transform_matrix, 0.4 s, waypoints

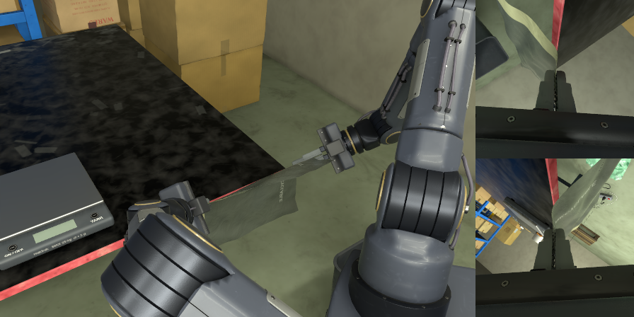R 253 -481 885, 84 24 -48, -53 54 -65, 2. L 437 -293 889, -18 -82 -54, 53 -54 65, 2. Camera 259 333 1524, 14 -78 -62, -98 -19 3
right matrix: -0.100 -0.529 0.843 0.253 -0.806 0.540 0.243 -0.481 -0.583 -0.655 -0.481 0.885; gripper: 0.002
left matrix: 0.827 0.532 -0.180 0.437 0.171 -0.543 -0.822 -0.293 -0.535 0.649 -0.540 0.889; gripper: 0.002

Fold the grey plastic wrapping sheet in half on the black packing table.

right matrix: -0.030 -0.421 0.907 0.294 -0.883 0.437 0.174 -0.522 -0.469 -0.795 -0.384 0.881; gripper: 0.003
left matrix: 0.897 0.428 -0.113 0.479 0.095 -0.436 -0.895 -0.335 -0.433 0.792 -0.431 0.883; gripper: 0.003
